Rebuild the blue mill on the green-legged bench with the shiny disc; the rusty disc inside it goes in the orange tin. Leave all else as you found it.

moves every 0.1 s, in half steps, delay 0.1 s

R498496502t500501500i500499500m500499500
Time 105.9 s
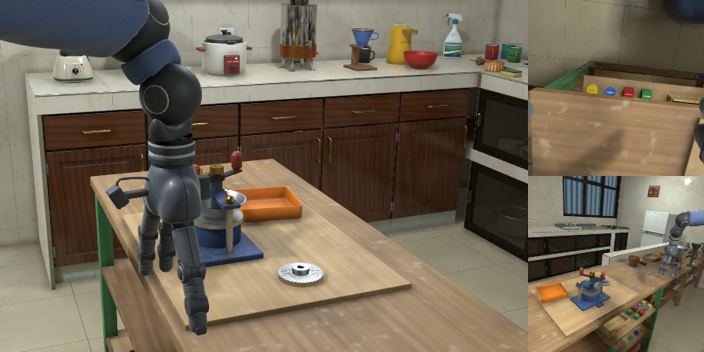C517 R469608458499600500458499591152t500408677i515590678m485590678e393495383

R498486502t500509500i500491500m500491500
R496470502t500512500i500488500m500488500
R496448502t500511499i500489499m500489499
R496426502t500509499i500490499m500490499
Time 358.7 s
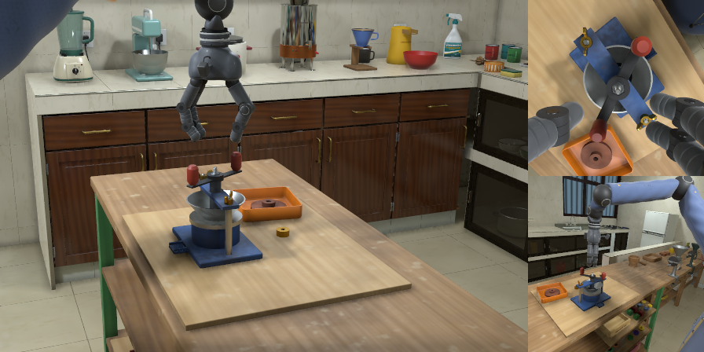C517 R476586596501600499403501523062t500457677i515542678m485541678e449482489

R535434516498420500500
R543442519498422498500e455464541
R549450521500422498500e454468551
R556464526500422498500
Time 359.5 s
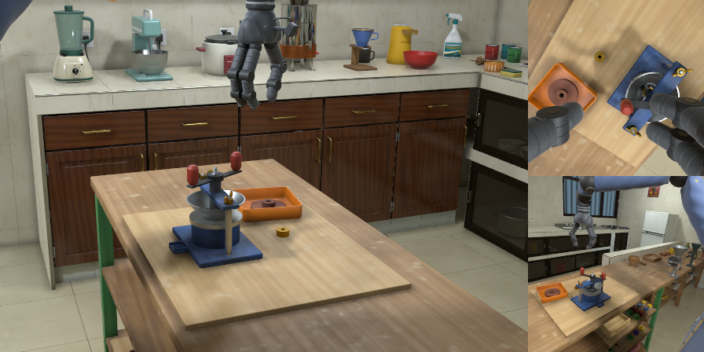C517 R500572606501600499448500415062t500457677i515542678m485542678e433471509

R535568516500414498500e549542519
R527578512500414498500e564554506
R521580510500416498500e568562499
R513580509500416498500e573570493
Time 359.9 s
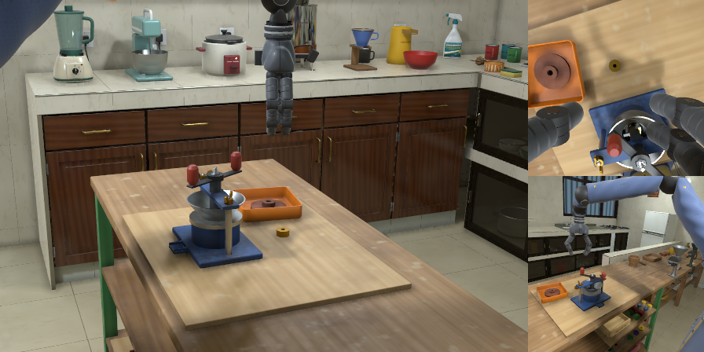C517 R509591610501600500520500402062t500457677i515542678m485542678e444482515

R510580507500416500500e573574491
R508580505500416500500e573578489
R504580504500416498500e569580489
R502580504500414498500e546560499
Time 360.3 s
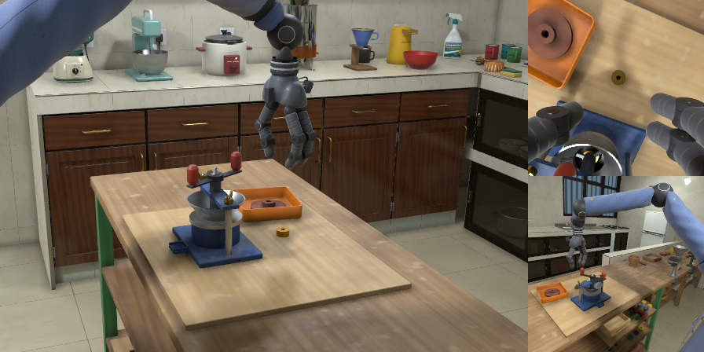C517 R511609611500600500576500435062t500457677i515542678m485542678e459498512

R500580504500414500500
R498580502500428500500
R498586502500450500500
R498578500502474500500
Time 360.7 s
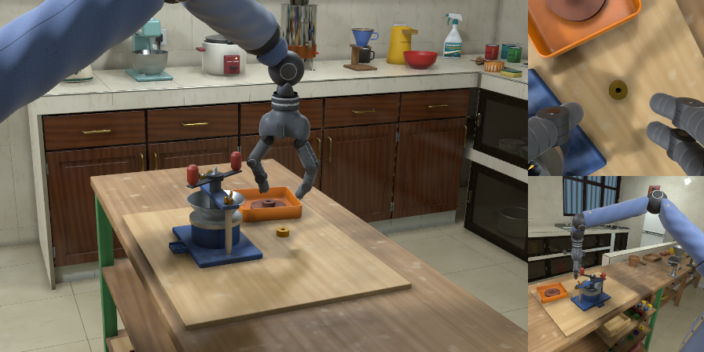C517 R511628611499600500599501483062t500457677i515542678m485542678e463504515

R498562500502490498500
R496538500
R496512502
R496500500
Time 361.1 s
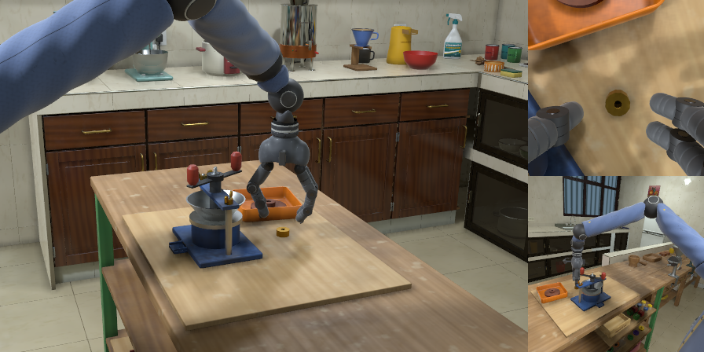C517 R511638611500600501599500487062t500457677i515542678m485542678e466509515

R498498500
hold
hold
hold
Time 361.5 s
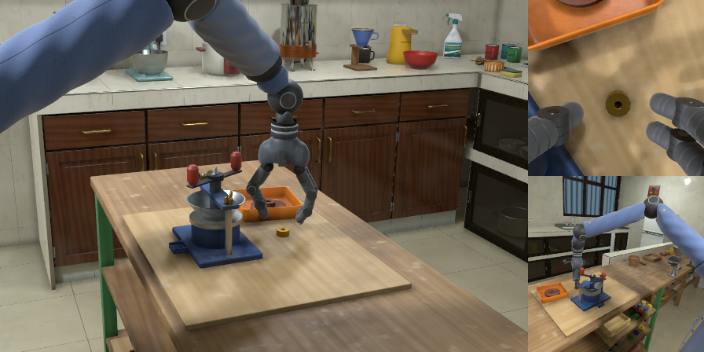C517 R511638611500600501599500487062t500457677i515542678m485542678e466509515

R496516500t500508500i500492500m500492500
R496536498498500500500t500512500i500488500m500488500
R498542498t500512500i500488500m500488500
R498532502t500512500i500488500m500488500
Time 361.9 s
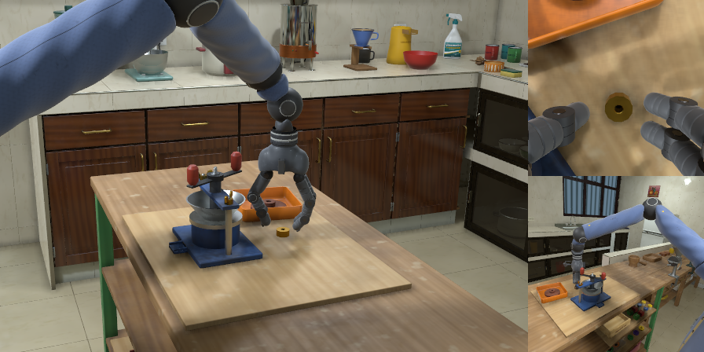C517 R511645611500600500599500487042t500467677i515532678m485532678e468513516

R496518502t500512500i500488500m500488500
Rt500512500i500488500m500488500
Rt500511500i500489500m500488500
Rt500502498i500499499m500496498
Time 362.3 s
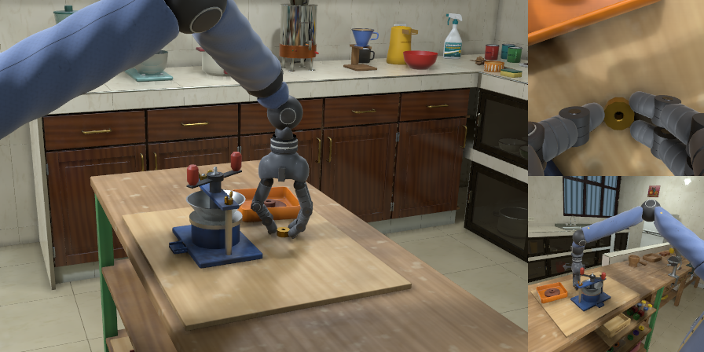C517 R512647611500600500599500487021t500479677i515521679m485524679e469514517

Rt500504497i500496497m500495497
R496500502t500508495i500493496m500494496
R496490502t500508497i500494497m500494498
R496476502t500509497i500493498m500494499
